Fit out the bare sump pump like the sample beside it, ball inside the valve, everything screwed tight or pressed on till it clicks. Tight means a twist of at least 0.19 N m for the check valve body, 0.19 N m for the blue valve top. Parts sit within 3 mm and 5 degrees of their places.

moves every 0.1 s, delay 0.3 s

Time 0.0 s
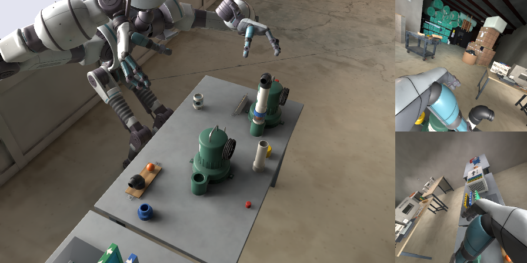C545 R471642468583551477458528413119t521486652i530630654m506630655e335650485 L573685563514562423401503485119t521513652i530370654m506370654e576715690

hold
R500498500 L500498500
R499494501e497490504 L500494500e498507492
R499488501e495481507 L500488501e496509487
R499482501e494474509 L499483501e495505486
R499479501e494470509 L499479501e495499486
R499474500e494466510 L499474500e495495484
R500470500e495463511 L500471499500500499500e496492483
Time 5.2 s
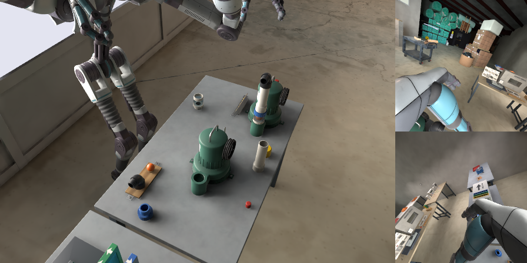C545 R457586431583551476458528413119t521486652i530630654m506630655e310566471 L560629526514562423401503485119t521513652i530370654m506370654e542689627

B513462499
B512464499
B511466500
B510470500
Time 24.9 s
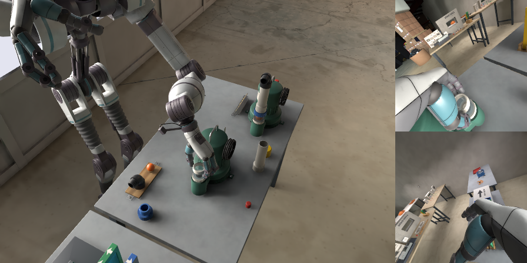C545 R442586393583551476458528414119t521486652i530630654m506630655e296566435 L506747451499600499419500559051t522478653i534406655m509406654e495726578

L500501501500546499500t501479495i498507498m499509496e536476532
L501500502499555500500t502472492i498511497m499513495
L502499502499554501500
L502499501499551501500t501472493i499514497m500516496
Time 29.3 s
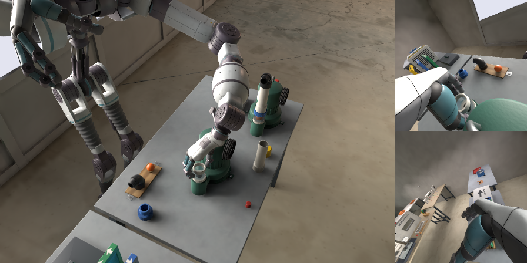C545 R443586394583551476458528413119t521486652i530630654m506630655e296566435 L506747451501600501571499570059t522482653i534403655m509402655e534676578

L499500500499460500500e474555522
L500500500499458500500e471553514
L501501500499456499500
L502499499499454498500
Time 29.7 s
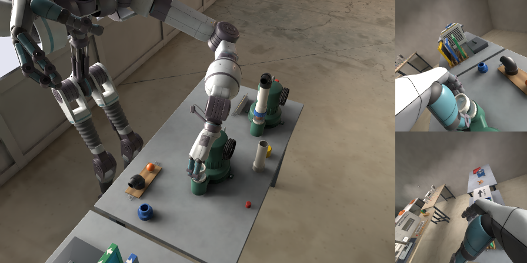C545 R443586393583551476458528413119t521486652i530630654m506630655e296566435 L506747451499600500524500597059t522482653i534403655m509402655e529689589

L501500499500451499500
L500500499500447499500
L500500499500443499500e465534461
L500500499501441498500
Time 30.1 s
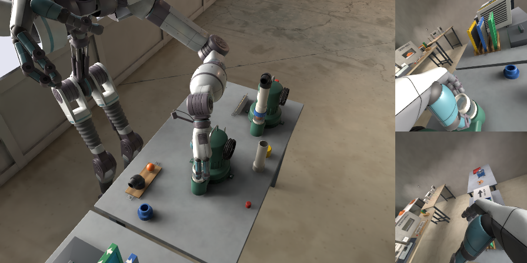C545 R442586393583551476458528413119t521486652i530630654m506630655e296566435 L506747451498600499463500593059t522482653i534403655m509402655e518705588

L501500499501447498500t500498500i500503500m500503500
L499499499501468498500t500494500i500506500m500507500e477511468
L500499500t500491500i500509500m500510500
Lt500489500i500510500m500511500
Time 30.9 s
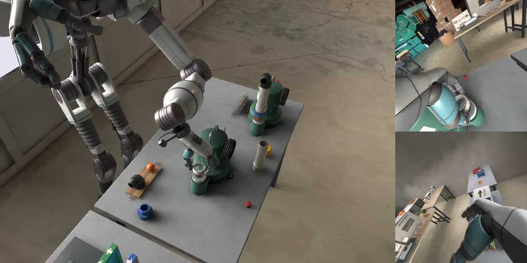C545 R442586393583551476458528413119t521486652i530630654m506630655e297565435 L506747450499600499403500523044t522476654i534412655m509410656e503717569

L500500502499559501500t502469492i498514496m499515495e537466543
L500499502499555501500
L501499501499550501500t501470492i499515496m500516495
L500499501499546501500t500471492
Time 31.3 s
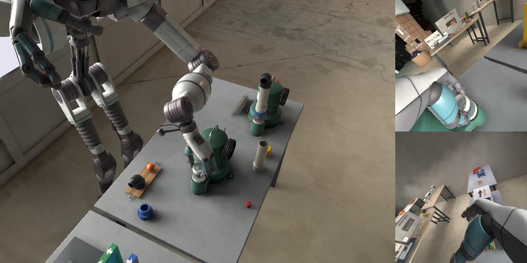C545 R442586393583551476458528413119t521486652i530630654m506630655e296566435 L506748451501600501437500578042t523475653i534413654m509412654e516707585

L501499501499543502500
L500499501499542502500e523461492
L501499501500541501500e525451483
L502499501500540501500e520455477
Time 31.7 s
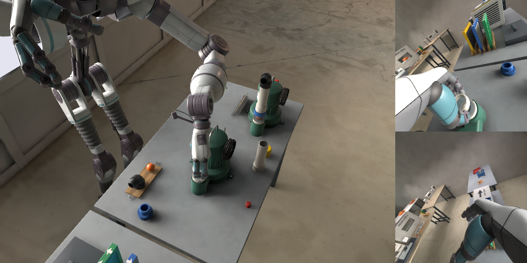C545 R442586393583551476458528413119t521486652i530630654m506630655e296565435 L506748451501600500501500600041t522474653i534413654m509412654e525695590

L501498500500540501500
L501499500500542501500
L501499500500545501500e495492459
L501499500501549500500
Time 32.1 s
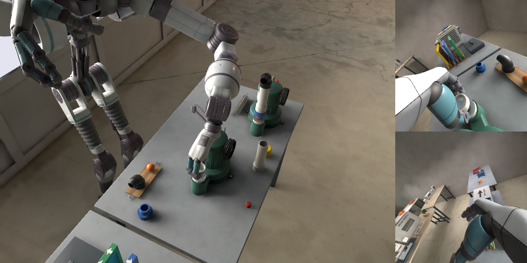C545 R442586393583551476458527414119t521486652i530630654m506630655e297565435 L506748451501600499554500584041t522474653i535413654m509411654e533679582

L501499500501554499500e488487442
L501499499501558499500
L501499499501560499500e480485435
L501499499501560499500
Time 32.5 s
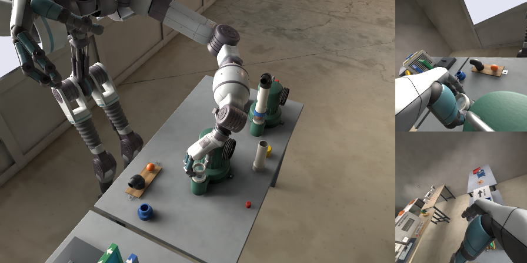C545 R443586393583551476458527413119t521486652i530630654m506630655e297565435 L506748451500600498594501534041t522474653i535413654m509411655e530677564

L501499499501560498500e478481444
L500499499501559498500
L500499499501559498500e482479461
L500499499501551498500e489476471
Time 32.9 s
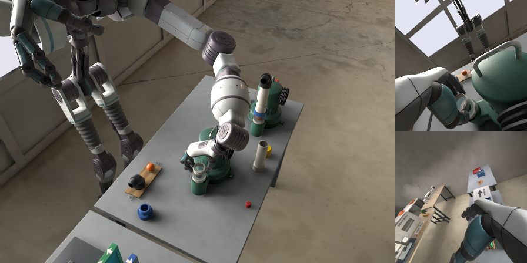C545 R443586393583551476458527414119t521486652i530630654m506630655e297565435 L507748451498600498589500454041t522474653i535413654m509411655e522671541

L500499499501530498500
L500499499501511498500
hold
hold
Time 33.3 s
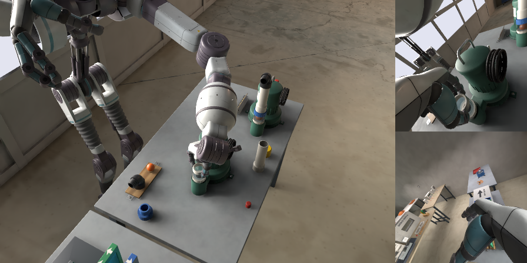C545 R442586393583551476458528414119t521486652i530630654m506630655e297565435 L507748451498600499534500406041t522474653i535413654m509412654e518663530

Lt501482496i498509498m500510497
L500499500499499500500t500497500i500502500m500502500
Lt500501500i500499500m500499500
L499499499500499500500
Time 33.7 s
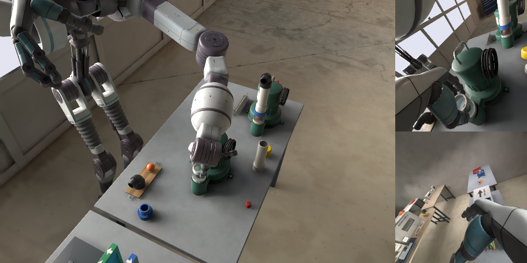C545 R443586393583551476458528413119t521486652i530630654m506630655e297566435 L507748451499600500530500405041t522474653i535413654m509412654e517663529

L499499499500499500500t500500499i500499500m500499500
L499500499500495500500i500499500
L500500500500476500500t500504500i500496500m500497500
L500500500500455500500t500507500i499492500m500492499e510513520
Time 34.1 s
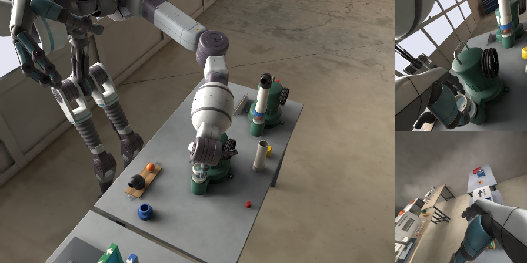C545 R443586393583551476458528413119t521486652i530630654m506630655e296566435 L507748451499600500531500405046t522476653i535411654m509409655e517663529

L501501501500443500500t500505501i499491500
L501501502500440501500i499495500m500496500e521515543
L501500502499440502500i500499500
L501499501499440502500i500501500m500501500e524514559
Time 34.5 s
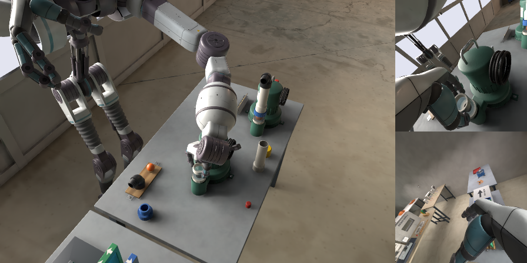C545 R442586393583551476458528413119t521486652i530630654m506630655e296566435 L506748451501600500567499426056t522481653i534405654m509404654e521668536

L499500501499440502500
L499500501499441501500e521509565
L499500501498446501500
L500499501498452501500e514499551
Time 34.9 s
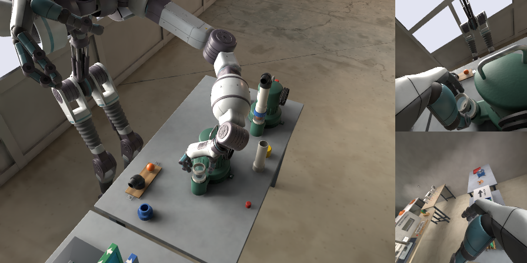C545 R443586393583551476458528413119t521486652i530630654m506630655e296566435 L507748451501600501600499500059t522482654i534402654m509402654e529673557

L499499501498456502500
L500500500498459501500
L499501501498462501500e503505529
L498501500499463500500e494523527
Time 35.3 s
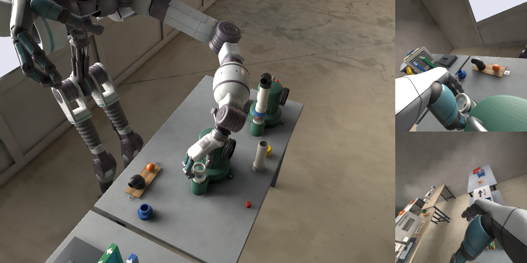C545 R443586394583551476458528413119t521486652i530630654m506630655e296566435 L506748451501600501575499567059t522482654i534402654m509403654e535673577

L498501501499462500500e484543524
L498501500499461500500e477552519
L500501501499460500500
L500500500499457499500
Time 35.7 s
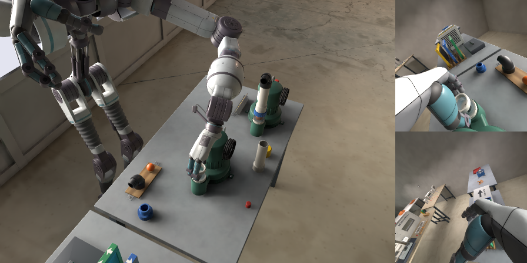C545 R442586393583551476458528413119t521486652i530630654m506630655e296566435 L506748451499600501530499596059t522482654i534402654m509403654e533681587

L500499499499454499500
L499501499500449499500
L500501499500445499500
L499500499501441499500e465534456
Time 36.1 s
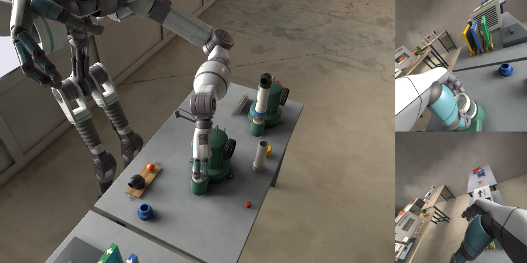C545 R443586394583551476458528413119t521486652i530630654m506630655e296566435 L506747451498600500472500596059t522482654i534402654m509403654e524697589

L500500499501440499500
L499500499501455498500t500496499i500504500m500503500
L498501500502478498500t500492499i500507500m500507500
L500500500t500489500i500510500m500510500
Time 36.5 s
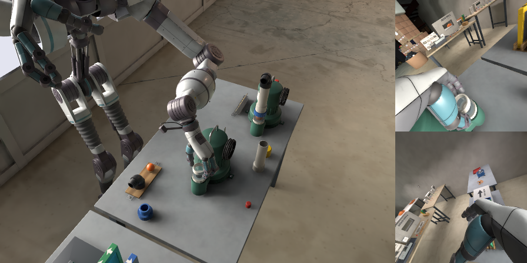C545 R443586394583551476458527413119t521486652i530630654m506630655e297565435 L506747451497600499413498549059t522482654i534402654m509403654e511710574

L501500501501501498500t500489500i500511500m500511500
L500500501500516499500t500501500i500499500m500499500e513491513
L500501500500538499500t500490498i499502499m500503498
L500501501500554500500t501479495i498508498m500509497e536473546
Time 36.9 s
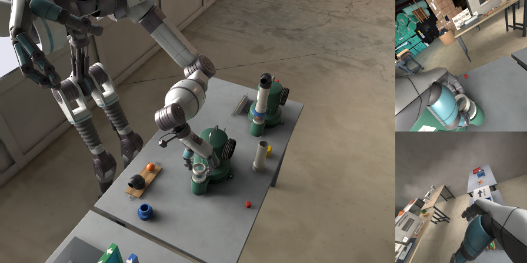C545 R442586393583551476458528413119t521486652i530630654m506630655e296565435 L506747451499600499402499522045t522476653i534410655m509410655e507713568

L500500502500559500500t501472493i498512497m500512496
L501500502499556501500e533465539
L502499501499551501500t500472493i499514497m499515496
L502499501499547501500
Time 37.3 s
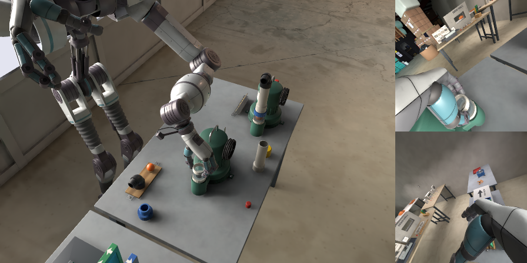C545 R442586393583551476458528413119t521486652i530630654m506630655e296566435 L506748451500600501427500569042t523474653i533412654m509410654e519704582

L502499501499544501500
L501499500499542502500e520462498
L501500500499540502500e523452488
L502499500500538501500e518456482
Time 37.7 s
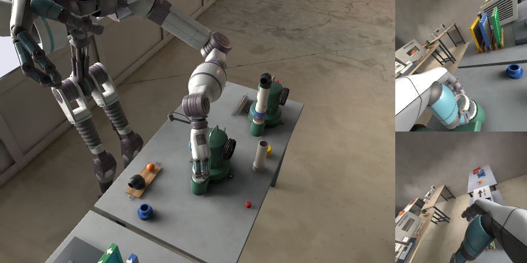C545 R442586393583551476458528413119t521486652i530630654m506630655e296566435 L506748451501600500489500599041t523473653i534413654m508411654e528691589

L503499500500537501500
L502499499500536501500
L502499499500539501500
L502499499500543500500t499471492e493500463
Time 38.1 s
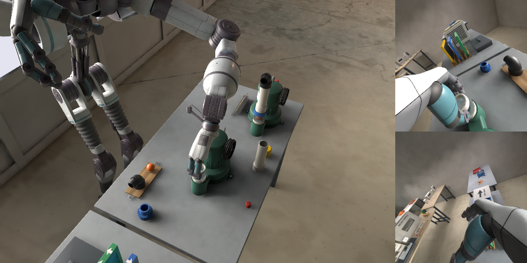C545 R443586394583551476458527413119t521486652i530630654m506630655e297565435 L506748451501600500543500590041t523473653i534413654m508411654e534676584

L502500498500547500500
L501500498501552500500
L501500498501556500500e483490438
L501500498501559499500
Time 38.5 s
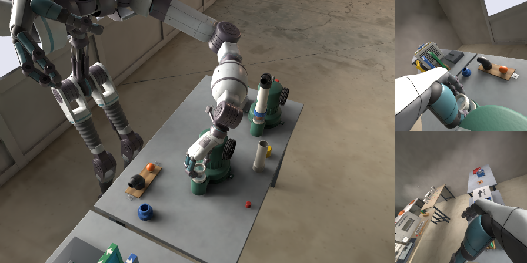C545 R443586394583551476458527413119t521486652i530630654m506630655e297566435 L506748452500600499585500553041t523473653i534413654m508410654e532677571

L500500497501560499500e477482437
L499500498501560499500
L499500498501560498500e477481450
L498500498501560498500t498472492m500515495
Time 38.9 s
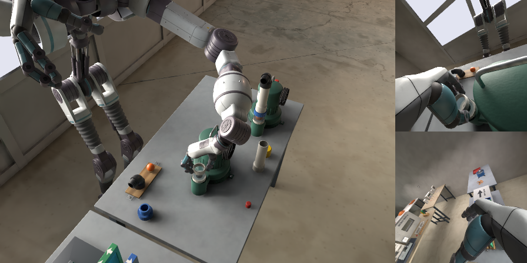C545 R443586393583551476458527414119t521486652i530630654m506630655e297565435 L507748452499600498598500478041t523473653i534413654m508410655e525672547

L498499498501555498500e487476468
L498499498501535499500
L498499499
hold
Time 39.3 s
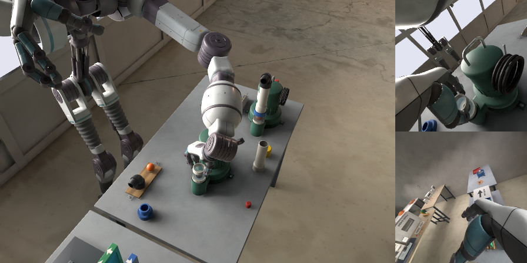C545 R443586393583551476458527414119t521486652i530630654m506630655e297565435 L507748451499600499550500414041t523473653i534413654m508411654e518665531

hold
Lt499480495i499508498m500510497
Lt500494499i500502499m500503499
L498499500500499500500t500501500i500499500m500499500
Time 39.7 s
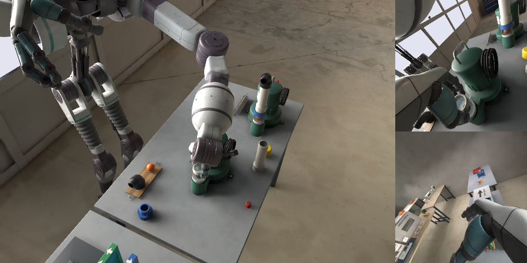C545 R443586393583551476458528413119t521486652i530630654m506630655e296566435 L507748451499600500532500405041t522473653i534413654m508411654e518663529

hold
L499500500499499500500i500499500
L499500500499495500500t500500499m500499500
L499500500500477500500t500503500i500497500m500497500e504505508
L499500500500458500500t499507500i499492500m500493500
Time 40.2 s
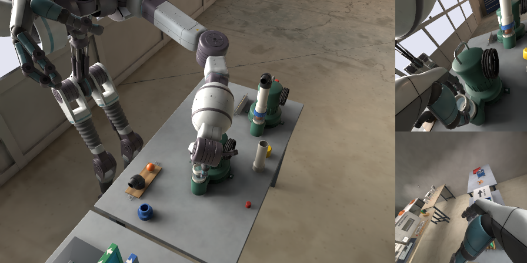C545 R442586393583551476458528413119t521486652i530630654m506630655e296566435 L507748451499600500533500405045t523476653i535412654m509409654e518663529

L501500501500446501500i499490500m500494500e515515530
L501501502500443501500t499503500i499494500m500497500
L502499502499443501500i500499500e522514548
L500500501499444502500
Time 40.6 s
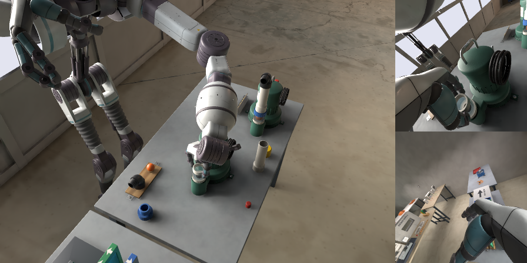C545 R442586393583551476458528413119t521486652i530630654m506630655e296566435 L506748451501600499566499425055t522480653i534406654m509404655e521667536

L500499501499444502500e523511559
L499501501499444502500
L500500501499446501500
L500499500498449501500e514501554
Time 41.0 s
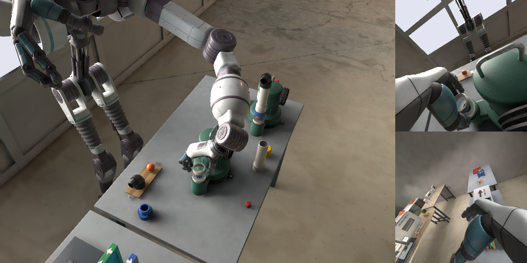C545 R443586393583551476458528413119t521486652i530630654m506630655e296566435 L507748451501600500600499494059t521482653i534403654m509402655e529672555

L499499500498454501500
L499499501498459501500
L498501501498463501500e504503531
L499500500498464501500e499516527
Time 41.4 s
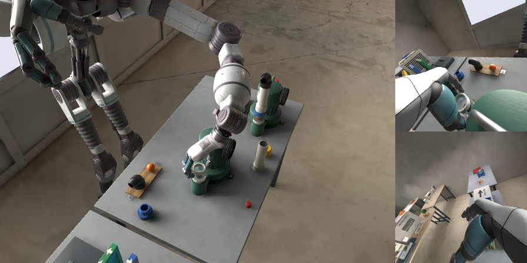C545 R443586393583551476458528413119t521486652i530630654m506630655e296566435 L507748451501600501578499563059t521482653i534403654m509403655e535672576

L499501500499465500500
L500501500499466500500
L501498499499465499500
L499501500499463500500
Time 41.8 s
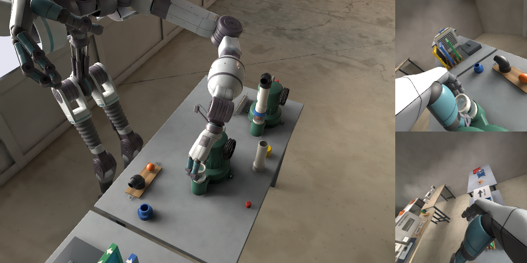C545 R442586393583551476458528413119t521486652i530630654m506630655e297566435 L506748451499600500536500593059t521482653i534403654m509403655e535676586

L499501500499461500500
L500501499500456499500
L501500499500450499500
L499500499500446499500
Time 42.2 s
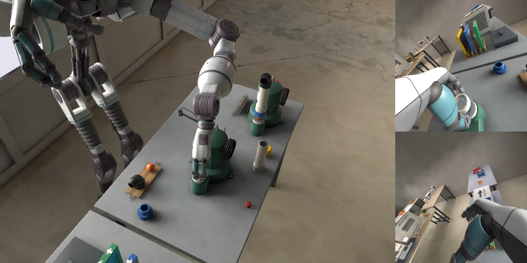C545 R442586393583551476458528413119t521486652i530630654m506630655e296566435 L506748451499600500487500599059t521482653i534403654m509403655e531684588

L500500499500444499500e471533460
L500501499501443499500
L500501499502443498500e465526447
L499501500502451499500
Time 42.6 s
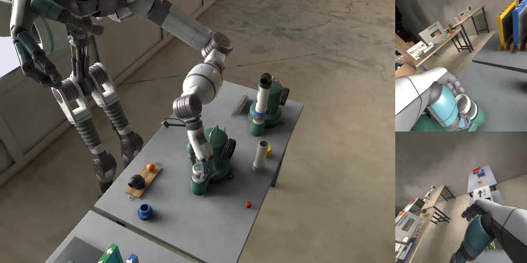C545 R443586393583551476458528413119t521486652i530630654m506630655e297566435 L506748451498600499426499567059t521482653i534403654m509403655e522699578

L499500499502465498500
L499501500502477499500e490498475
L499500500501482499500e513470476
L501499500501482499500e528448474
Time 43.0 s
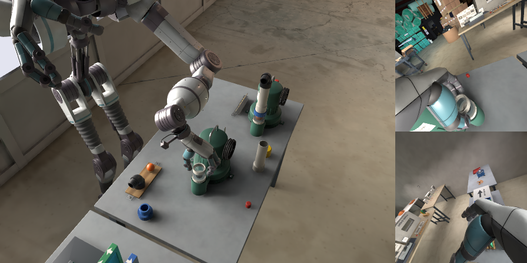C545 R442586393583551476458528414119t521486652i530630654m506630655e297566435 L507748451498600498400498501059t521482653i534403654m509403655e510708561

L501500501501481500500e526445473
L501501501502484501500e516459478
L501499500
L500500501501498501500
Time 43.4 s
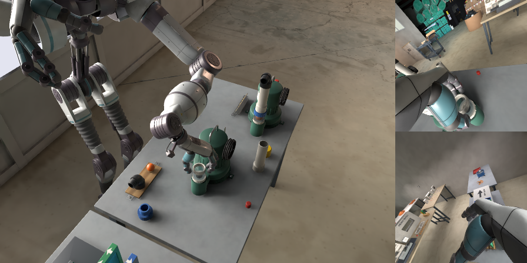C545 R442586394583551476458527413119t521486652i530630654m506630655e297565435 L506748451500600498403500475059t521482653i534403654m509403655e517692552

hold
L500499500500500500500t500497500i500503500m501503500
Lt500493500i500506500m501507500
Lt500490500i500509500m500510500
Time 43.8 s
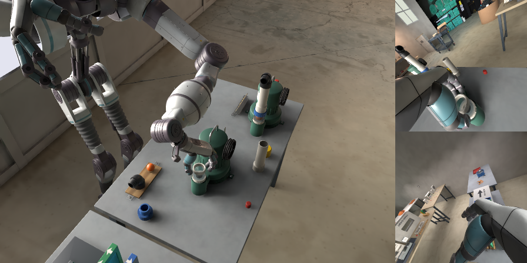C545 R442586393583551476458528413119t521486652i530630654m506630655e297566435 L507748451500600499407499464059t521482653i534403654m509403655e519687549

Lt500489500i500511500m500511500
Lt500499500i500499500m500501500
Lt501486497i499503499m500506497
Lt503471492i498510497m499513494
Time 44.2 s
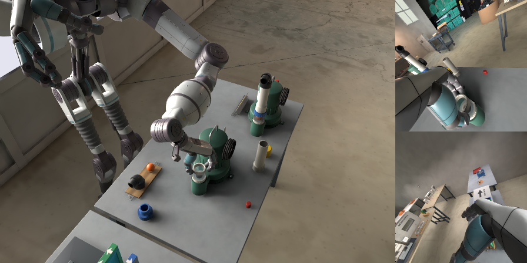C545 R442586393583551476458528413119t521486652i530630654m506630655e296566435 L507748451500600499407499464046t521476653i534410654m509410655e518687549

Lt504462488i498517496m499518493
L501500500500510500500t503464489e508492507
L501500500500532500500t503462488i498518496m499521493
L501500501500550500500e532471537
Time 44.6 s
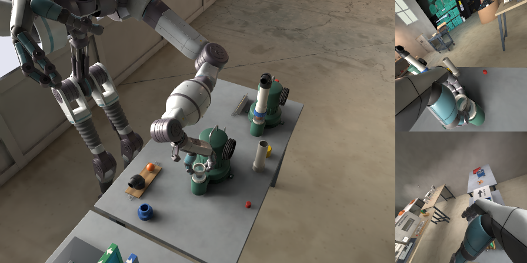C545 R442586393583551476458528413119t521486652i530630654m506630655e296566435 L506748450499600499407499464042t522473653i534411654m509410654e518687549

L501500501499558500500
L500500501499559500500e532467549
L500500501499559500500
L500500501499559500500e523467545
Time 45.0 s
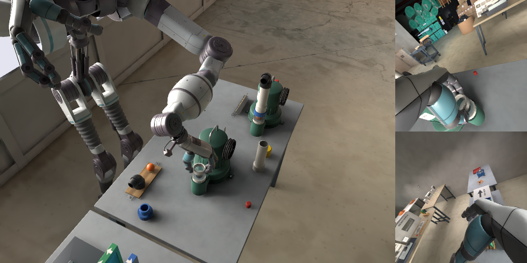C545 R442586393583551476458528413119t521486652i530630654m506630655e296566435 L506748450500600500401500511041t522473653i534412654m508411654e528678560

L501500501499557500500
L501500501499553501500e515465526
L501500501499544501500
L501500501499537501500e508467503
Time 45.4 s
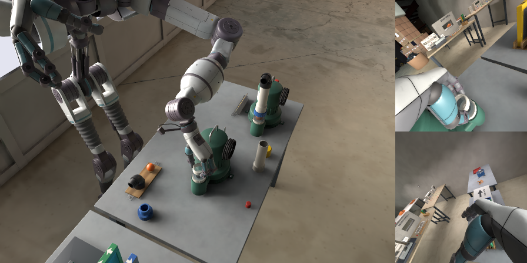C545 R442586393583551476458528413119t521486652i530630654m506630655e296566435 L506748451500600501441500580041t522473653i534413654m508411654e537665577

L500500500499533501500
L500500500499530501500e504459485
L501500500499526501500
L501500500500523500500t501462488m500520493
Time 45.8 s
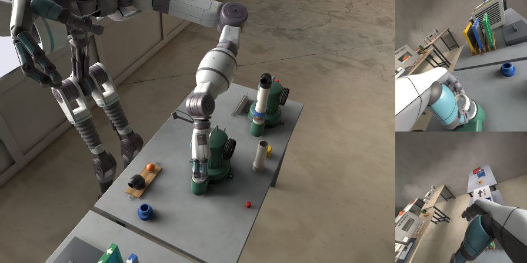C545 R443586393583551476458528413119t521486652i530630654m506630655e297566435 L506748451500600500497500600041t522473653i534412654m508411654e541652579

L501500499500522500500
L501500499500522500500e498517500
L501500499500524501500e496537506
L501500499500529500500e493547504
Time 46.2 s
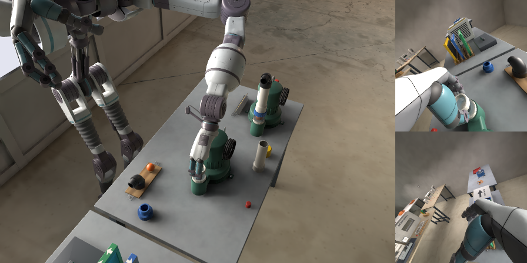C545 R442586393583551476458528413119t521486652i530630654m506630655e297566435 L506748451501600500532500595041t522473653i534412654m509411654e541642574

L501500500500533500500
L501500499500535500500
L501500499500541500500
L501500499500549500500e484512456
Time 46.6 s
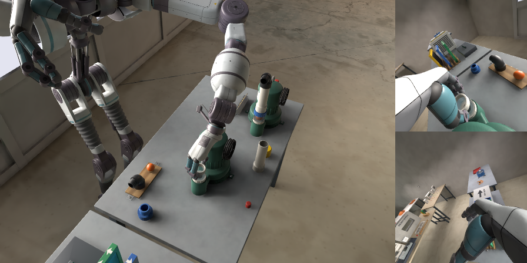C545 R443586394583551476458527413119t521486652i530630654m506630655e297566435 L506748452500600500564500577041t522473653i534412654m509411654e539657574

L501500499501554500500
L500500499501557499500e477498439
L500500499501559499500
L500500498501560499500e472491440
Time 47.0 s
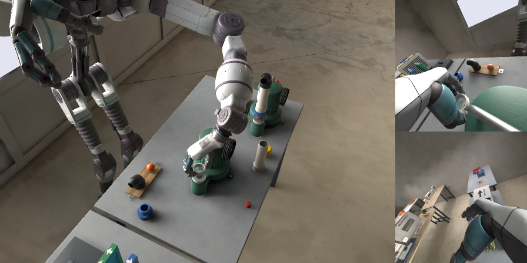C545 R442586394583551476458527413119t521486652i530630654m506630655e297565435 L507748452500600498596501526041t522473653i534412654m509410655e533663559

L500500499501559499500
L499500499501559498500e475486455
L500500499501543498500
L500500500502522498500t496462487
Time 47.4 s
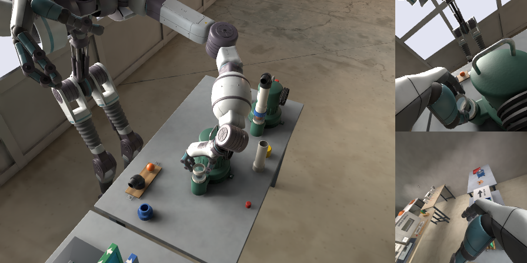C545 R443586393583551476458527414119t521486652i530630654m506630655e297565435 L507748451499600498586500448041t523473653i534412654m509411655e524660537

Lt493463488i499520495m500517494
hold
Lt490463487i499520495m501516494
L502500502500518499500
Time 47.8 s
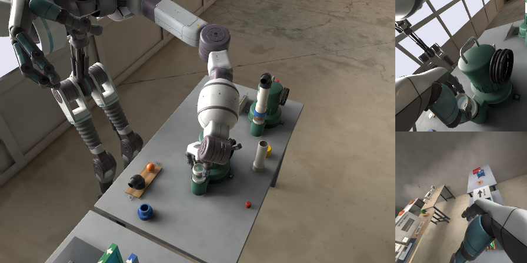C545 R442586393583551476458528414119t521486652i530630654m506630655e296565435 L506748451499600499552500415040t529473653i533411654m508414654e519658529

L502500501500540499500t489463487e494486487
L502500501501541499500
L500500500501523499500
Lt485464487i498515496m502519493
